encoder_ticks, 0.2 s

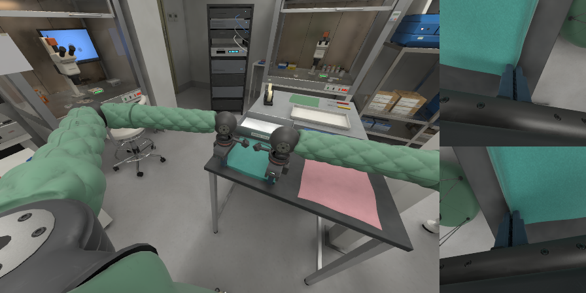R joints 85 29 -92 123 83 -88 6, 567 26 774, 0 0 -100, 100 -3 0, 3. L joints 81 60 -88 131 82 -89 -21, 574 236 774, 0 0 -100, -100 3 0, 2. Torso joints 503. Base. Camera 137 40 1272, 69 34 -64, 44 -90 0
3010,2384,998,3451,2989,1044,2115,3,2967,2731,1047,3537,2983,1040,1810,2,503,0,0,2048

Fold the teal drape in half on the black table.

3021,2386,1012,3439,3011,1036,2100,5,2980,2725,1060,3524,3006,1026,1801,0,503,0,0,2048
